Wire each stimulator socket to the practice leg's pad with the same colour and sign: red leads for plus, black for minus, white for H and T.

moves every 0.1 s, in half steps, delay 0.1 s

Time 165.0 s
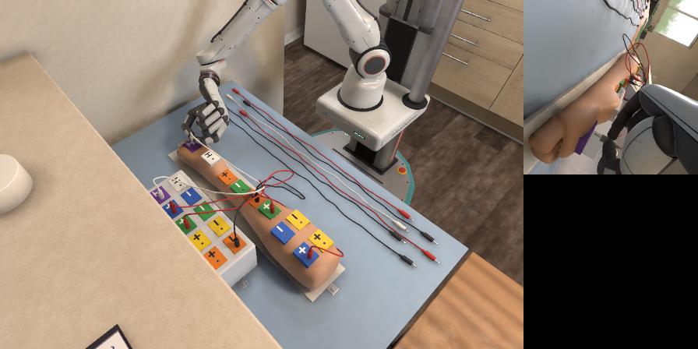C552 R441686430439524424579505438000t526553654i526578657m509564589r485561579l469559572e532599505

Rt502509496i502492496m500500499
Rl501500500
R501502498490500501500
R501504498481500501500
R500506500486500501500t501510495i501491495m500500501r500499501
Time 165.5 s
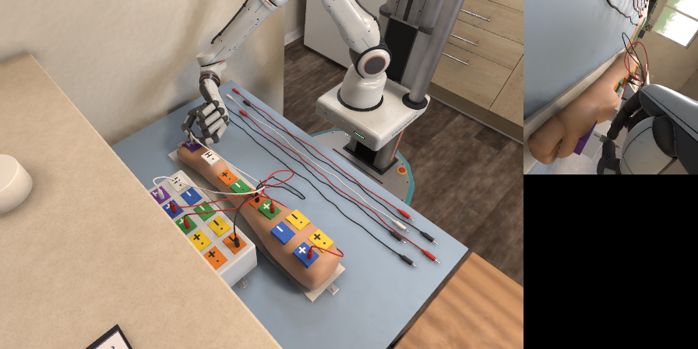C552 R441687430439521423579502438000t527553655i527578657m509564588r485562578l468560571e531599505

R502504501t501509496i501491496
R503504499497500501500
R503506499i501492496
hold
Rt503511495i502490495
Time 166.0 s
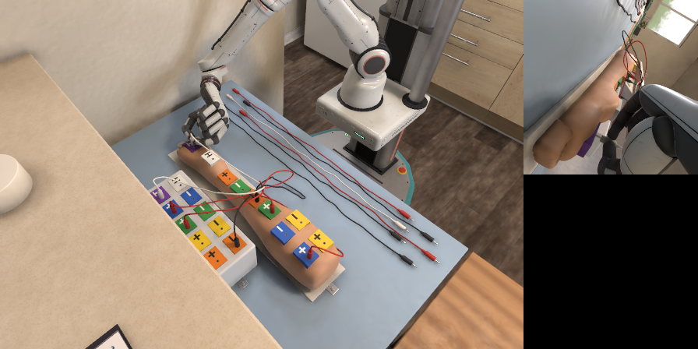C552 R440688429439516422578499438000t525553655i526579657m509564589r486561579l469560572e528602505

Rt503513493i503488493
Rt503515492i503486492
Rt503517491i503484491
Rt503518490i502483490
Rt503519490i501481489
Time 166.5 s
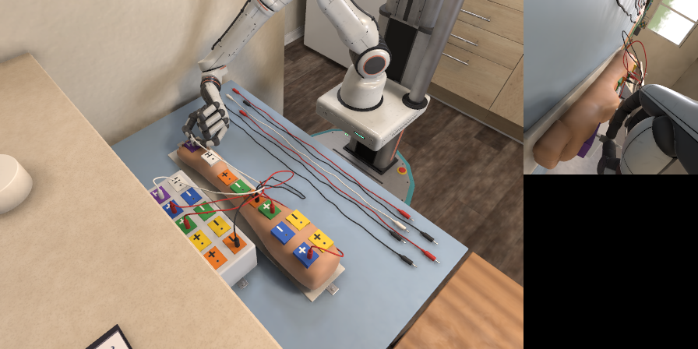C552 R441688429439516422579499438000t527554655i532579658m509564589r486561579l469560572e528602505

Ri497480487
Rt503517490i499482488
Rt504514492i502486492r500501499
Rt504517491i503485491
Ri503484491
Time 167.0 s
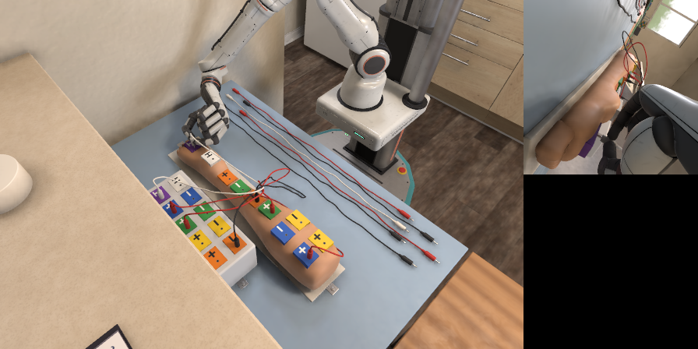C552 R440688430439516423578499438000t525553655i526578657m509564589r486562579l469560572e528602505

Rt505520489i504482489
hold
Rt504520489
hold
hold
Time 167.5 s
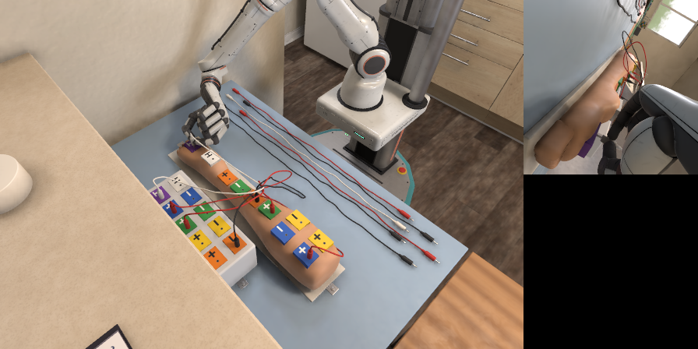C552 R440688430439517423578499438000t525553655i526578657m509564589r486562579l469560572e528602505

R503494499
R503488499
R500488500
Rt504516492i503486492
Rt503511495i502490495m500500499l500500499
